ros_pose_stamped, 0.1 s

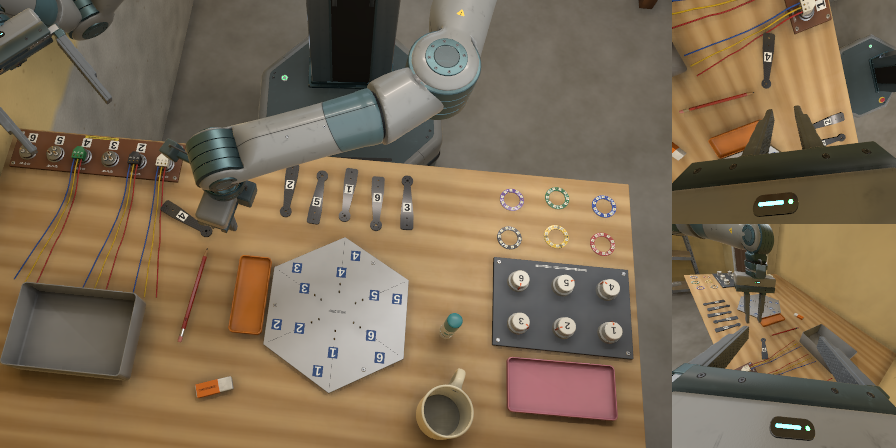R 521 -446 234, 66 63 -41, 71 -71 5, 128. L 606 -199 78, -10 -6 -99, -96 28 8, 38. Camera 1017 -7 1108, -36 -1 -93, -3 100 0
right_pose: {position: {x: 0.5210, y: -0.4458, z: 0.2337}, orientation: {x: -0.770, y: -0.333, z: -0.510, w: 0.191}}
right_gripper: {position: 0.1280}
left_pose: {position: {x: 0.6062, y: -0.1995, z: 0.0781}, orientation: {x: 0.601, y: -0.797, z: -0.005, w: 0.060}}
left_gripper: {position: 0.0380}

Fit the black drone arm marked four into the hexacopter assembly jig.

right_pose: {position: {x: 0.5210, y: -0.4457, z: 0.2337}, orientation: {x: -0.770, y: -0.333, z: -0.510, w: 0.190}}
left_pose: {position: {x: 0.5919, y: -0.2599, z: 0.0707}, orientation: {x: 0.549, y: -0.828, z: 0.046, w: 0.108}}
